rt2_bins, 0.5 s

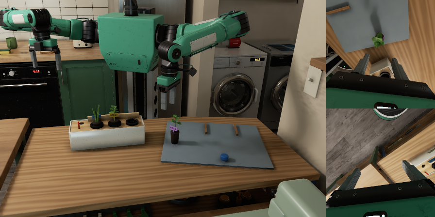R 525 -226 270, 0 0 -100, 0 100 0, 110. L 580 351 184, 0 -1 -100, 97 -23 0, 58. Base. Camera 1609 607 643, -88 -24 -41, -27 96 2

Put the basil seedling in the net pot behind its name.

0 128 128 128 128 128 128 0 123 150 108 127 128 109 120 128 128 128
